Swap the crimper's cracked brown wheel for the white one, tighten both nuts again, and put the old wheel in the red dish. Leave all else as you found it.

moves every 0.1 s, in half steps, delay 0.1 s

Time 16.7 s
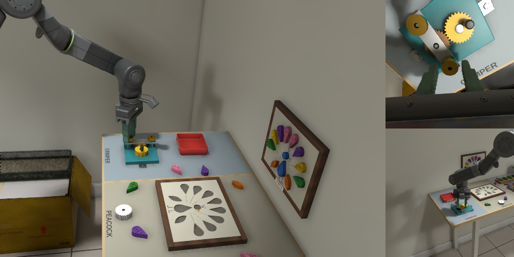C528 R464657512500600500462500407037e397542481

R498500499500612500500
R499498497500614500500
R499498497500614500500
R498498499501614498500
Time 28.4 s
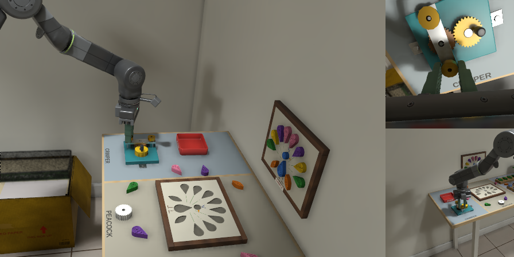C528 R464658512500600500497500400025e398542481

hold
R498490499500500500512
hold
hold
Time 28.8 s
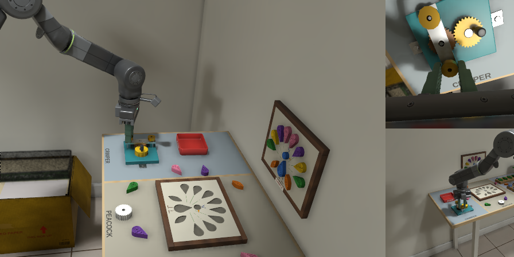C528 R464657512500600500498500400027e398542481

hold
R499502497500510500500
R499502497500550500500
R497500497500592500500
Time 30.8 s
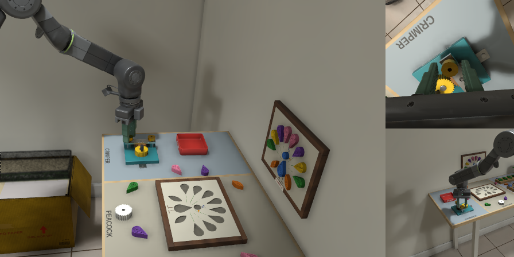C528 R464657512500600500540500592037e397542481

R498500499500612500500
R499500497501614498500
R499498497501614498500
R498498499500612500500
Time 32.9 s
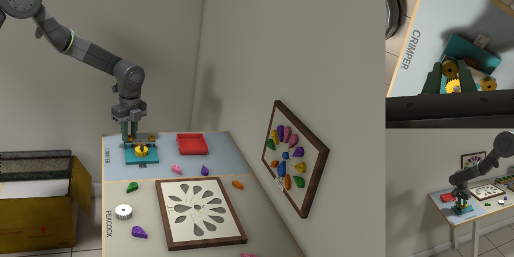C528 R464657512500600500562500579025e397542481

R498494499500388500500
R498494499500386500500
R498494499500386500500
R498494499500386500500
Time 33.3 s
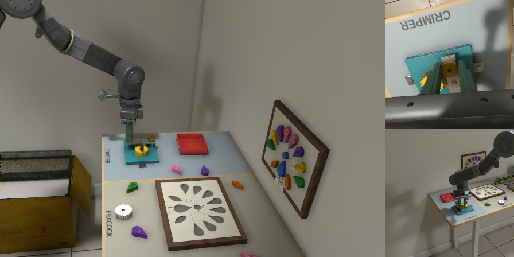C528 R464657512500600500480500598025e397542481

R498494499500386500500
R498492499500386500500
R498492499500386500500
R498492499500386500500
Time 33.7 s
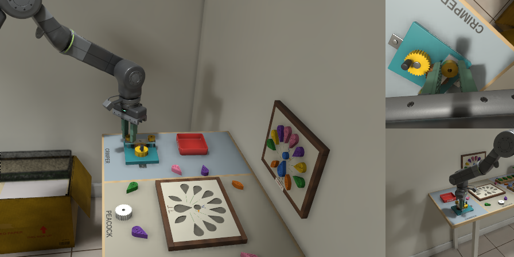C528 R464657512500600500412500547025e398542481

R498492499500388500500
R498492499500388500500
R498492499500386500500
R498492499500386500500
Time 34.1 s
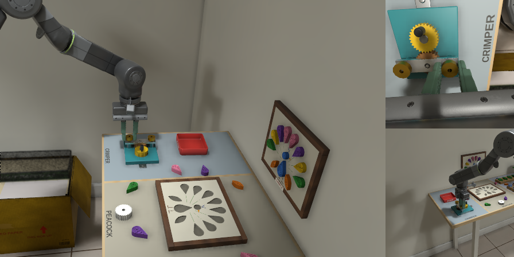C528 R464657512499600500407499463025e398542481

R498492499500386500500
R498496499500386500500
R498498499502394501500
R498498499502436501500
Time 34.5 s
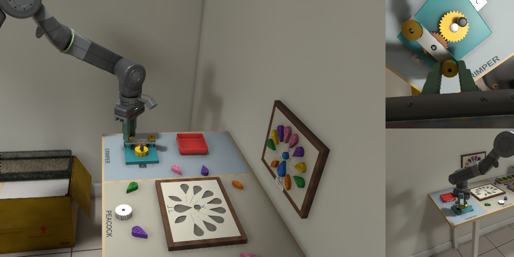C528 R464656512500600499469499405025e397542481

R498498499501478498500
hold
hold
R499486497
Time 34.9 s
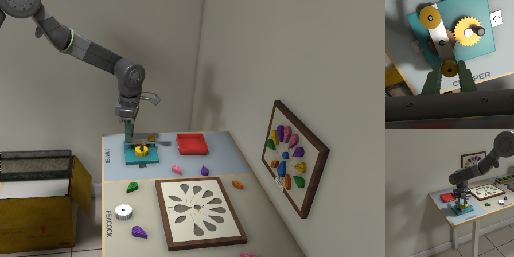C528 R464656512500600499498499400025e397542481

R501474496500504500500
R522472492500520500500
R546478488500538500500
R575490483502556501500
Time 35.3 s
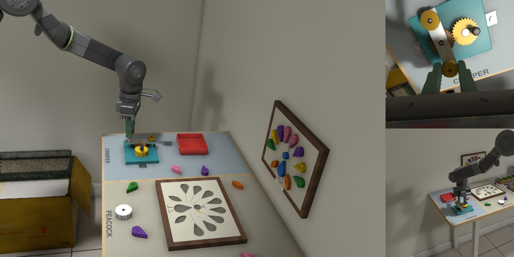C528 R466652512500600499491499400025e397541480

R596498479500568500500
R606502474500572500500
R601506475501572498500
R578528480501572498500
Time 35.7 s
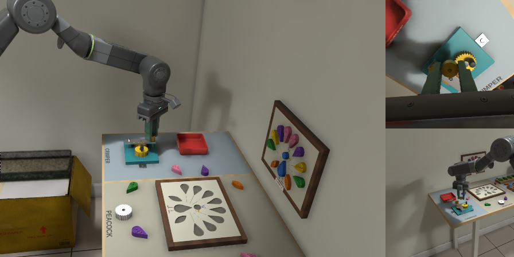C528 R486652508499600500446499416025e409551478

R553550488500572500500
R525562494500574500500
R506558496501568498500
R497540497501542498500
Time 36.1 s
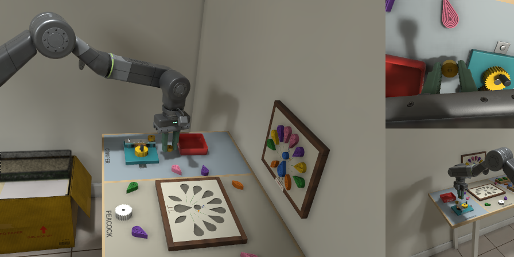C528 R499662505499600500409499458025e419565479

R496522499
R498510499500502500500
hold
hold
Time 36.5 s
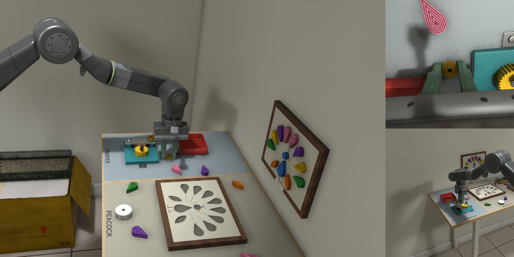C528 R499668505499600500403500476025e420568479

R498500499500500500512
hold
hold
hold
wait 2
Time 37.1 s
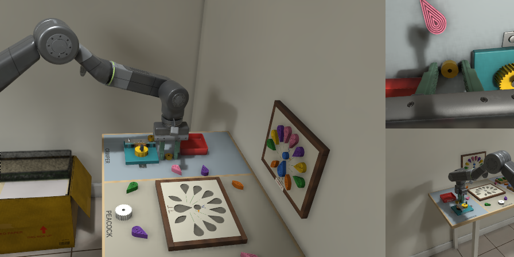C528 R499669505499600500403499477037e420568479

R499496497
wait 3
R498476499500500500505
R498456499
R498448499
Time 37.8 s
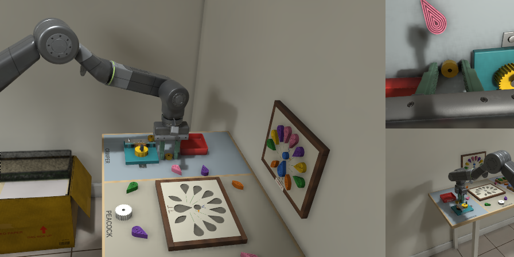C528 R499667505499600500403499476037e420567479

R496450499500504500500
R491452503500520500500
R485460508500540500500
R482472511500570500500
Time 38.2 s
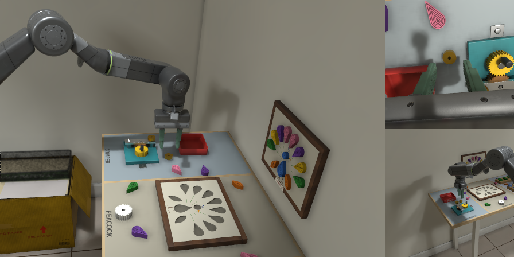C528 R499656505499600500401500483042e417562478

R482484511500596500500
R481492513500606500500
R479496512500608500500
R477498511500608500500
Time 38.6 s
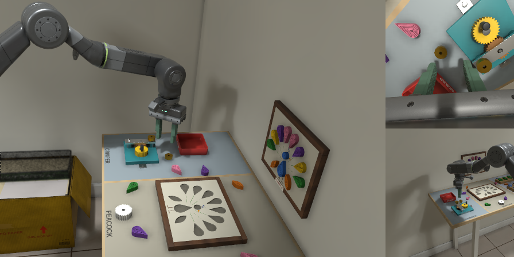C528 R495652508500600500412500547042e414558479

R477498511500608500500
R478498514500608500500
R478498514500608500500
R479498512500610500500
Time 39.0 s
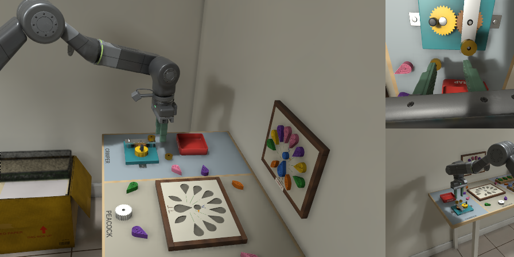C528 R490652511500600500476500597042e411555480

R480498510500610500500
R482498511500608500500
R484498509501608498500
R485498508501608498500
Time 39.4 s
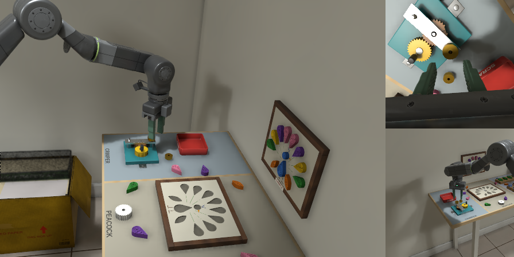C528 R486652514500600500556500583042e409554482

R485496506500608500500
R490496505502610501500
R491498503502610501500
R491498503500608500500
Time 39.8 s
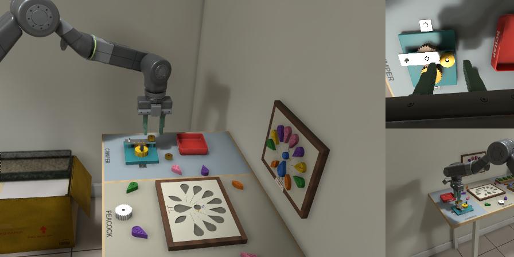C528 R484652516500600500599500514042e407552482

R492498504500600500500
R496498501500562500500
hold
hold
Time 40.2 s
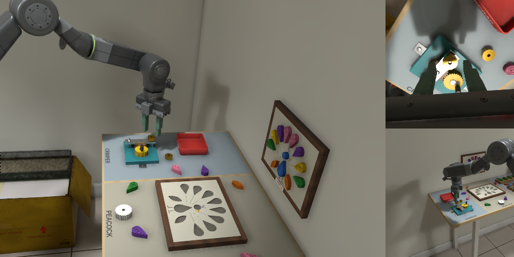C528 R483652517500600500586500449042e407552483

R498498499500500500500
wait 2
R499512497
R499526497501500498500
R499528497
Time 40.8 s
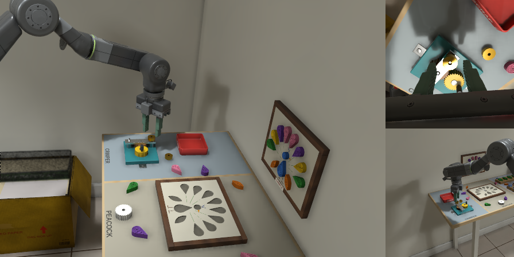C528 R483653517500600500585500447042e407553483

R497522497
R497512497
hold
R498498499
